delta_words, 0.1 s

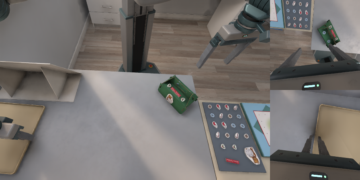R -460 610 94, 0 100 0, -100 0 8, 26. L 357 401 372, 0 100 0, -98 0 -20, 124. Base. Camera 644, 3 87 49, 100 -4 0

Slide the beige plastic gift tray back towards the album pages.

R right 13 up 40 away 3 tipaway 0 L right 0 tipaway 0 B500500500
